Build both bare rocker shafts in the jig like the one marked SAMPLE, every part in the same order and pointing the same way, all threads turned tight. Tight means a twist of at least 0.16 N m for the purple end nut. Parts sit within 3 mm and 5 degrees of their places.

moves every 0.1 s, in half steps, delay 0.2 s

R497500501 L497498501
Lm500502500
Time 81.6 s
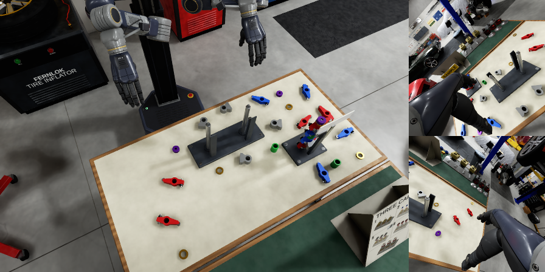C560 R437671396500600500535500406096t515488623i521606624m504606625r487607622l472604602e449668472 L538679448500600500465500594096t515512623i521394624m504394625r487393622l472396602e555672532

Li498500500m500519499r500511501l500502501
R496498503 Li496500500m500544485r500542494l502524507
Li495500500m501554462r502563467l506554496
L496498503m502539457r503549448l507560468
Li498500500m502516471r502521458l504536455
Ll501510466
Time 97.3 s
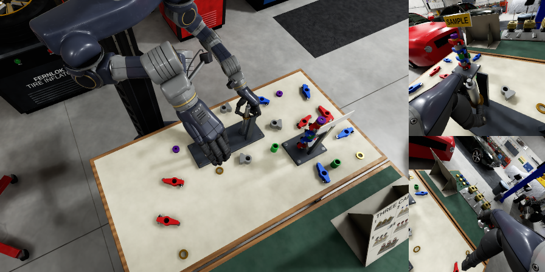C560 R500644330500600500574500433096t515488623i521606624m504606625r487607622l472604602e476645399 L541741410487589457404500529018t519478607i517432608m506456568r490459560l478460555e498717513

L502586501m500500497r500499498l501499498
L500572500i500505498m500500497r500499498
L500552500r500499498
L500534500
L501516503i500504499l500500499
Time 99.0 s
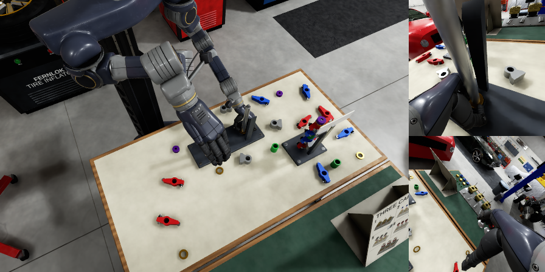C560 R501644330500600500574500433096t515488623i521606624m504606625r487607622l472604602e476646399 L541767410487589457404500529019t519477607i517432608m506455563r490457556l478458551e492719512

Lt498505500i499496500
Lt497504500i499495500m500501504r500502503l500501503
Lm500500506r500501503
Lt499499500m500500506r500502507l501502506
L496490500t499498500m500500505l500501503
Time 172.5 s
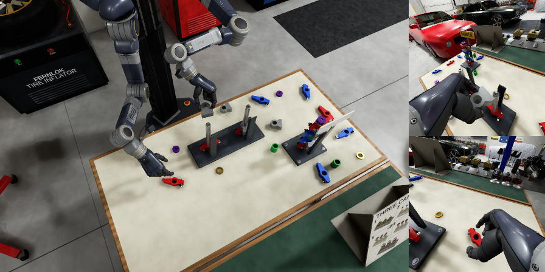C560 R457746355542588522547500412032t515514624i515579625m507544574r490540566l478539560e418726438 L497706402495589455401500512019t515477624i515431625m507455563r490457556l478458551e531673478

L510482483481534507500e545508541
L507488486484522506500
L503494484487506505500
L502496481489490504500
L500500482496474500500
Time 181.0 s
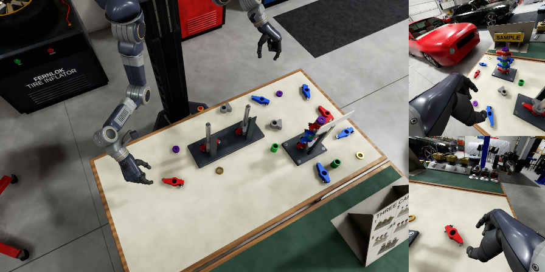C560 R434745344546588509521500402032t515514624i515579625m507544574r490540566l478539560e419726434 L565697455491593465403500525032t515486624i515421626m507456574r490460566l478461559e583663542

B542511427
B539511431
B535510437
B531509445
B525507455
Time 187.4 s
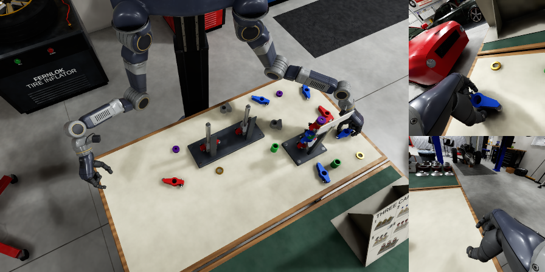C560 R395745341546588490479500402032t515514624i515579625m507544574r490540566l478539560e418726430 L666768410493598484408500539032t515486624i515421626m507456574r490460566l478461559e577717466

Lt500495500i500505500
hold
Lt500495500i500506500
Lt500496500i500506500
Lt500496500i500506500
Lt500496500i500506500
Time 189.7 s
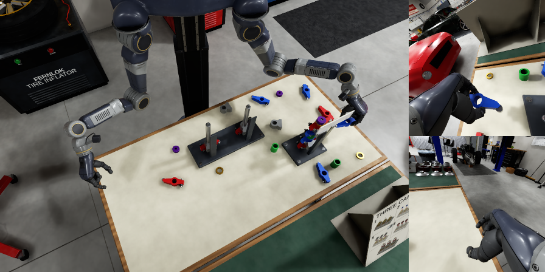C560 R395745341546588490479500402032t515514624i515579625m507544574r490540566l478539560e418726430 L654739410490599486419500558018t515477624i515432626m507456563r490459557l478459551e577717471

L426394498499538502500r499498499
L420400495499538502500
L414408490499540502500
L402422482501542503500
L393438478501542503500e521484501
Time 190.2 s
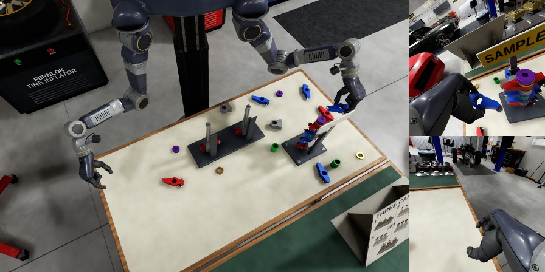C560 R395745341546588490479500402032t515514624i515579625m507544574r490540566l478539560e418726430 L633712409486598490443500582019t515477624i515432626m507455562r490457556l478458551e582713472

L388460471499542502500e511492501
L384482465499542502500e499504488
L380502459501542503500e488514479
L382514455500542504500e482520474
L387528453498540504500e474522475
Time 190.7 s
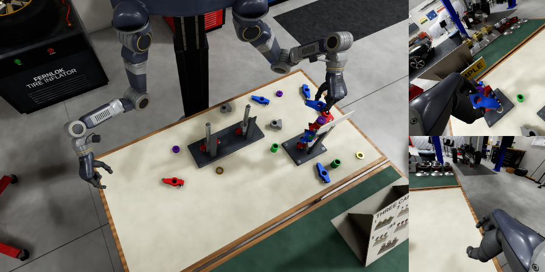C560 R395745341546588490479500402032t515514624i515579625m507544574r490540566l478539560e418726430 L606704401483599496475500597019t515477624i515432626m507455562r490457556l478458551e584712470

L390540452499538502500e469524477
L394548452499538502500
L401556451499538502500
L407564449499536502500
L409566448499536502500
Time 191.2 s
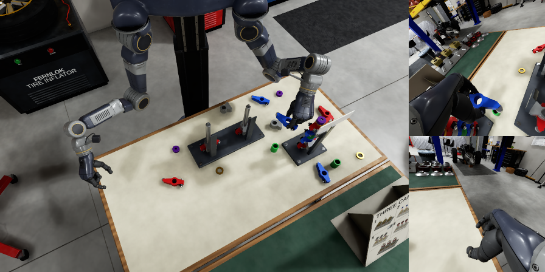C560 R395745341546588490479500402032t515514624i515579625m507544574r490540566l478539560e418726430 L573716386481598504516499599019t515477624i515432626m507455562r490457556l478458551e574719462

L415568446499538502500
L418572444499540502500e500498471
L424574440499542502500e504496460
L432576439499542502500
L434576438497542501500
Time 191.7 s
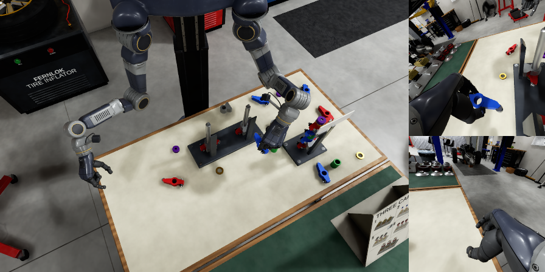C560 R395745341546588490479500402032t515514624i515579625m507544574r490540566l478539560e418726430 L550736371483598511551499586019t515477624i515432626m507455562r490457556l478458551e570721454

L441576439497540501500
L449570445498536499500
L458560453498532499500
L468548465497524501500
L479538475497516501500
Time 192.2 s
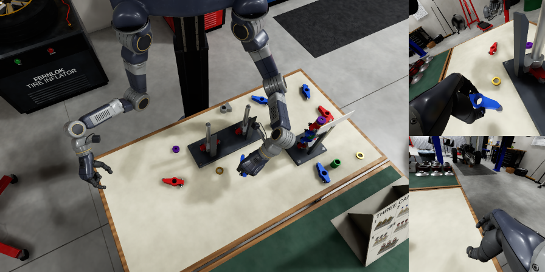C560 R395746340546588490479500402032t515514624i515579625m507544574r490540566l478539560e419726430 L536755357488598517577499564019t515477624i515432626m507455562r490457556l478458551e572717440

L489534486499510502500
L496534494
L498530499
L499524502498500499500
L501512503
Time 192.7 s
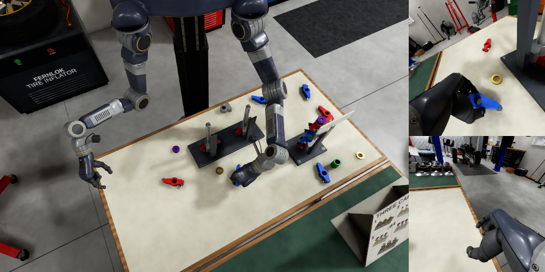C560 R395745341546588490479500402032t515514624i515579625m507544574r490540566l478539560e419726430 L531767351489598518584500554019t515477624i515432626m507455562r490457556l478458551e570714430

hold
hold
R511500501500498500500 Lt501491498i502509498
R525500503500494500500 L500496500t499500500i500501500
R544502505500490500500 L500488500t500501500i500498500
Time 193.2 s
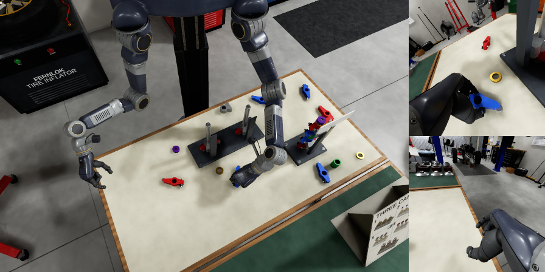C560 R396746341546588490480500402032t515514624i515579625m507544574r490540566l478539560e419726430 L531768352489598517584500554019t515478624i515432626m507455562r490457556l478458551e569714430

R564504506500486500500 L501478503t500502500i499497500
R590504507500480500500 L504468502500498500500t501503500i500497500
R607506507500474500500 L506464501500494500500t500507500i500491500m500501503r500501502l500501501e513492502
R618508507500470500500 L517470497501482503500i501491500m500501506r501503503l500500503e514496509
R622508509500470500500 L531480495505470504500t500503500r500501505l500501503
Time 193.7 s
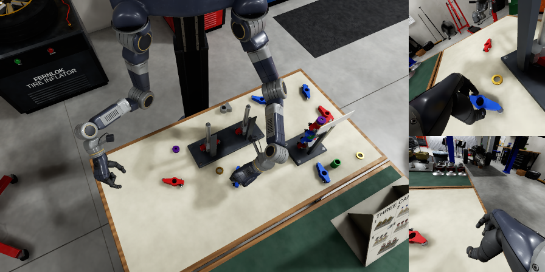C560 R415747342547588498496500400032t515514624i515579625m507544574r490540566l478539560e424728434 L532762351489598517583500556027t515482624i514426626m507455563r490457556l478458551e571714431

R622508509500470500500 L544484492506456505500m499500506r500501504l501502506
R621508506498468499500 L554486488506444505500m499500506
R621508506499468497500 L562490490504436506500i500501500r500500502l500500503
R622508509501470498500 L566492491504432506500r500500502l500500502
R620508508500472500500 L567492494504432506500m500500501r500500502
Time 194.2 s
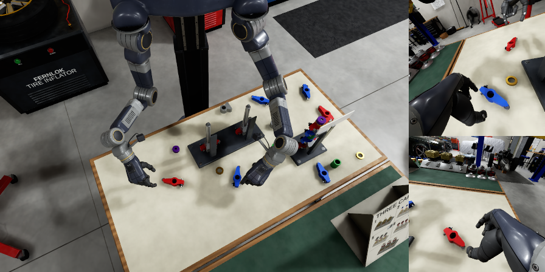C560 R446750344546588511523500403032t515514624i515579625m507544574r490540566l478539560e427728437 L542758349478596515556500583033t514486624i515420626m506456572r490459562l478461558e572716437

R620510508500472500500 L566494496502430505500r500500502
R622510509498472499500 L564496500500430504500r500500502l501500501
R622510509498472499500 L564498501498432504500r500500502e471518533
R619512510500472500500 L563498503499432502500
R620512508500472500500 L562500505501432503500
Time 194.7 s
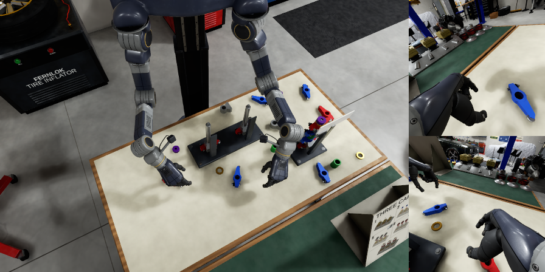C560 R483753347540588524551500414032t515514624i515579625m507544574r490540566l478539560e428727429 L562757347468595496487500599032t515486624i515421626m506456574r490459565l479461560e564723450

R622512509498472499500 L559500506499434502500
R620514508499474497500 L557498505500436500500
R614516507499474497500e530472432 L557498507500436500500
R605518508498476499500e535468435 L557498507499436502500
R586518505498482499500 L556498509497438501500
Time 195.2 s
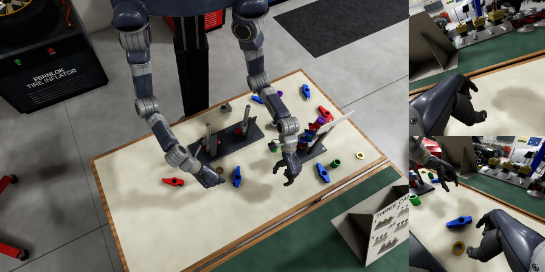C560 R515757350532588534572501431032t515514624i515579625m507544574r490540566l478539560e434722412 L579757347475594477432500573032t515486624i515421626m506456574r490459566l479461560e556726453

R564518506498486499500 L556498509498438499500
R536516504501492498500 L556498509500436500500
R517514501 L556496509497434501500
R504508500498500499500 L556496509496434500500e523486465
L555498510497434501500
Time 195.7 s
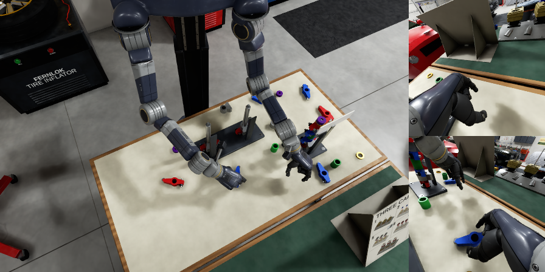C560 R531762352528588538580501439032t515514624i515579625m507544574r490540566l478539560e442716404 L596757349492593465402500521032t515486624i515421626m506456574r490459566l479461560e556726449

L558498514496434498500
L559500517495434497500
L558504518493432497500
L558506518493432497500
L553506519493436497500
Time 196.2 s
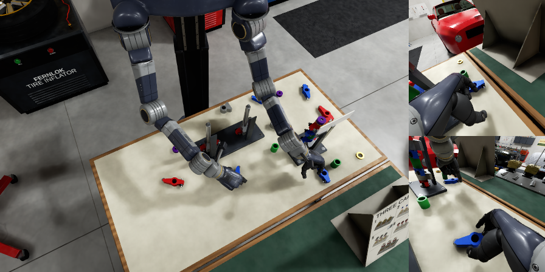C560 R531763352528588537580500439032t515514624i515579625m507544574r490540566l478539560e442716404 L613757352517591463408500460032t515486624i515421626m506456574r490459566l479461560e562721437

L549508519494444495500
L537512515495456496500
L527514513497466496500
L515514510497480496500
L506514505498490499500
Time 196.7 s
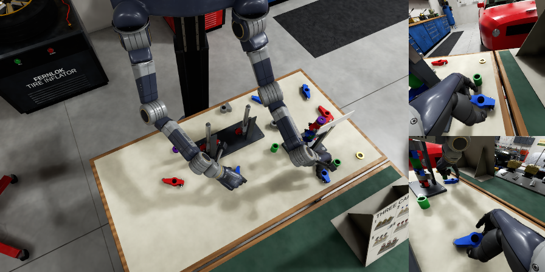C560 R531763351528588537580500439032t515514624i515579625m507544574r490540566l478539560e442716404 L626761357536589471437500422032t515486624i515421626m506456574r490459566l479461560e565713424

L501508503
L499500502
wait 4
R495498502
hold
hold
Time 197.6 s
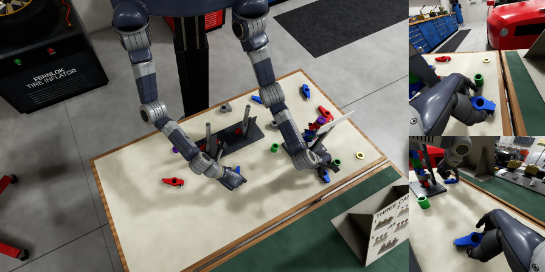C560 R531763352528588537580500439032t515514624i515579625m507544574r490540566l478539560e442716404 L627763357538588472441500419032t515486624i515421626m506456574r490459566l479461560e565712423

hold
R498510499500502500500t500505500i501495500
R499524497501504498500
R499526497501504498500t500505500i500495500
R498520499t500504500i500495500
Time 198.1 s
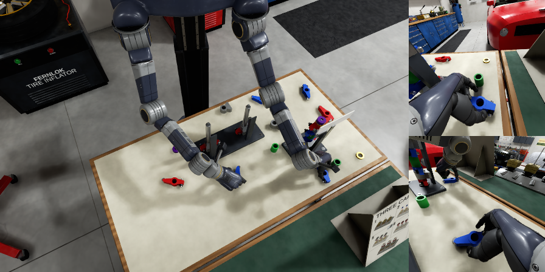C560 R531765351529588537579500439029t515517624i515576625m507544574r490540566l478539560e442716404 L627763357538588472441500419032t515486624i515421626m506456574r490459566l479461560e565712423

R497510501t500504500i500495500
Rt500504500i500495500
Rt500504500i500495500
Rt499500500i500499500
Rt500506499i501493498m500500499r500500499l501500499
Rt501513497i502486496m500500497r500500497l501500497
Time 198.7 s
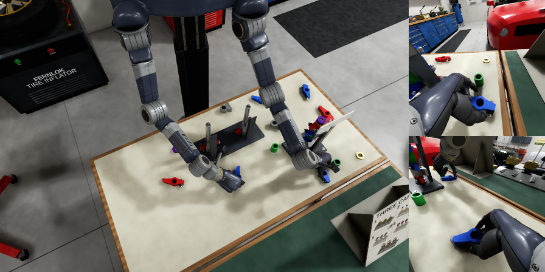C560 R531768351530588537578500438020t515522625i515570626m507544574r490540566l478539560e443716404 L627763357538588472441500419032t515486624i515421626m506456574r490459566l479461560e565712423

Rt501517496i502483495
Rm500500497r500500497l501500497
R499488502t501517496i502483496m500500497r500500497
R499476502m500500497r500500497l500500498
R497464501t502514497i502486497m500500497r500500497l500500498
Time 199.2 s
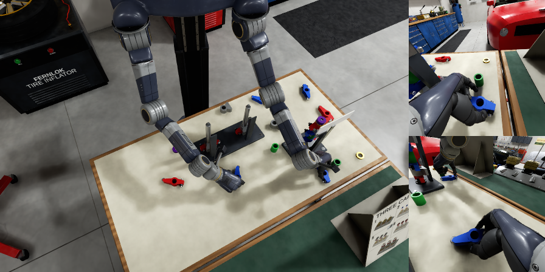C560 R531768351529588537578500438018t515523624i515568625m507544570r491540562l480539556e442716405 L627763357538588472441500419032t515486624i515421626m506456574r490459566l479461560e565712423

R496458503500502500500t502509498i501491498m500500497r500500497l500500498
R492452507500504500500t502511498i501490497m500500497l500501498
R488444512500508500500t502513497i501488497m500500497r499501498l500501498
R482428518500512500500t502515496i502486496
R475412524500514500500t502517496i502484496m500501498l500501499
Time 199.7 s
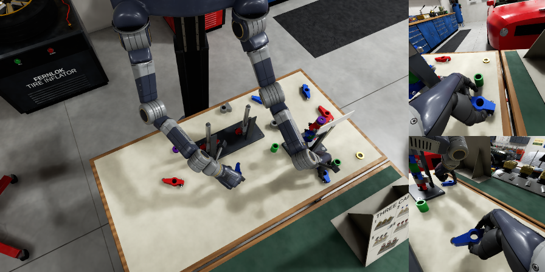C560 R530756352531588536576500435018t515523624i515568625m507544565r490540558l479540553e440718406 L627763357538588472441500419032t515486624i515421626m506456574r490459566l479461560e565712423

R471398528500518500500i502483495r500501499
R469388532500522500500l500501499
R469382534500524500500r500501499l500501499
R468380536502524501500
R468382540503524499500e501490479
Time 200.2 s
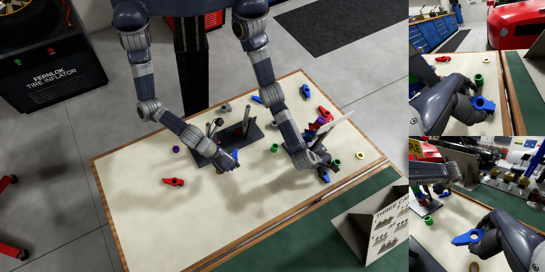C560 R523729359537588529562499422018t515523624i515568625m507545563r490541556l478541551e436721411 L627763357538588472441500419032t515486624i515421626m506456574r490459566l479461560e565712423

R469384543503526499500r500502499e505484471
R470388545501530498500e514480467
R472394549502532496500
R473414552504534497500
R474436550503532499500
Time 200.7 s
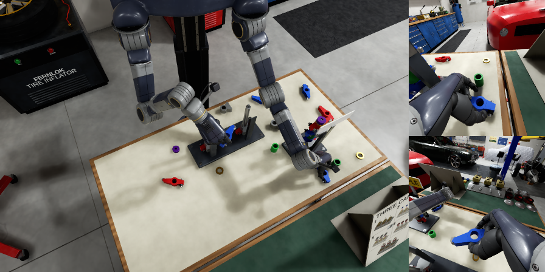C560 R515698370545587518539499408018t515523624i515568625m507545563r490543555l478542551e438717405 L627763357538588472441500419032t515486624i515421626m506456574r490459566l479461560e565712423

R478462547501530503500
R478482543501528503500
R480496533499522502500
R483506523499516502500e495502502
R482516520500514500500e468496489
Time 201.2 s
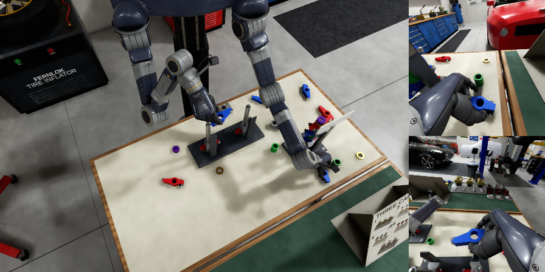C560 R508689380549587506512500401018t515523624i515568625m507545563r490543555l478542551e445714401 L627763357538588472441500419032t515486624i515421626m506456574r490459566l479461560e565712423

R477526520502516501500e449498482
R468542525502518501500e449516514
R463554527500520500500e454540556
R466554526499518497500e459548578
R473548520501514498500
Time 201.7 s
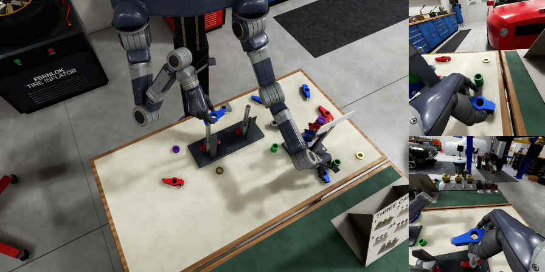C560 R503697385549587499497500400018t515523624i515568625m507545563r490543555l478542551e436715401 L627763357538588472441500419032t515486624i515421626m506456574r490459566l479461560e565712423

R483536512500508500500
R493524506
R496512503500502500500
hold
hold
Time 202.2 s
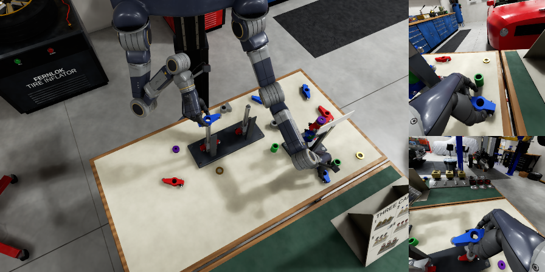C560 R498708388549587494488500401018t515523624i515568625m507545563r490543555l478542551e428725421 L627763357538588472441500419032t515486624i515421626m506456574r490459566l479461560e565712423

hold
R498512504500502496500
R497522505498504490500
R497526505
R497528505
R499534502501500498500
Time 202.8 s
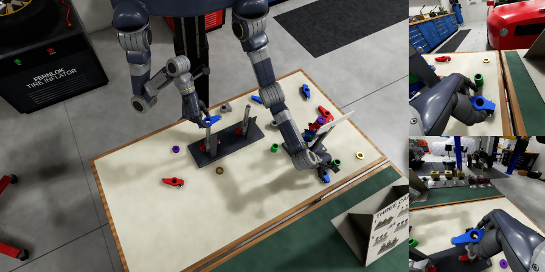C560 R498711389553585493486500401018t515523624i515568625m507545563r490543555l478542551e426728436 L627763357538588472441500419032t515486624i515421626m506456574r490459566l479461560e565712423

R500540500
R499554502
R498570504
R498586504
R496592503
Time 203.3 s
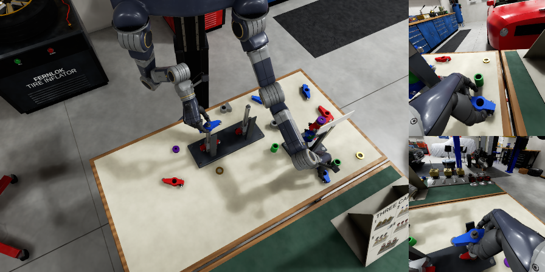C560 R498723389553584493486501401018t515523624i515568625m507545563r490543555l478542551e434724472 L627763357538588472441500419032t515486624i515421626m506456574r490459566l479461560e565712423

R496584503498502499500
R498570504498504499500
R498550504
R498530504500504500500
R498514504
